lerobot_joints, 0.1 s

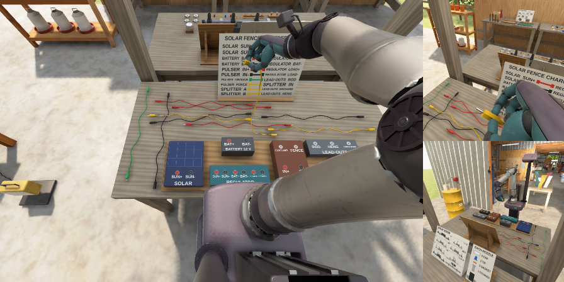R joints 92 4 76 109 50 52 -38, 482 36 1260, -4 55 -83, 99 12 3, 0, tips 18 36 105, 19 57 108, 6 45 63, -10 43 56, -22 41 51. Torso joints 777. Base. Head 0 62. Camera 6 154 1643, 47 0 -88, 0 -100 0
{"j1.pos": 92.0, "j2.pos": 4.1, "j3.pos": 76.4, "j4.pos": 109.2, "j5.pos": 49.9, "j6.pos": 51.8, "j7.pos": -38.3, "grip.pos": 0, "thumb_x.pos": 18.1, "thumb_y.pos": 35.8, "thumb_z.pos": 105.5, "index_x.pos": 18.9, "index_y.pos": 56.6, "index_z.pos": 108.3, "middle_x.pos": 6.4, "middle_y.pos": 44.7, "middle_z.pos": 62.9, "ring_x.pos": -10.3, "ring_y.pos": 43.0, "ring_z.pos": 55.7, "little_x.pos": -22.0, "little_y.pos": 41.5, "little_z.pos": 50.6, "t1.pos": 776.7, "forward.pos": 0.0, "left.pos": 0.0, "turn_left.pos": 0.0, "pan.pos": 0.0, "tilt.pos": 61.9}

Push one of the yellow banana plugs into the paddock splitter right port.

{"j1.pos": 91.2, "j2.pos": 7.1, "j3.pos": 71.9, "j4.pos": 95.0, "j5.pos": 37.8, "j6.pos": 64.6, "j7.pos": -31.1, "grip.pos": 0, "thumb_x.pos": 20.8, "thumb_y.pos": 56.9, "thumb_z.pos": 91.6, "index_x.pos": 23.7, "index_y.pos": 34.6, "index_z.pos": 89.2, "middle_x.pos": 6.4, "middle_y.pos": 44.2, "middle_z.pos": 63.3, "ring_x.pos": -10.5, "ring_y.pos": 43.2, "ring_z.pos": 55.6, "little_x.pos": -21.6, "little_y.pos": 41.4, "little_z.pos": 50.5, "t1.pos": 776.5, "forward.pos": 0.0, "left.pos": 0.2, "turn_left.pos": 0.0, "pan.pos": 0.0, "tilt.pos": 61.9}
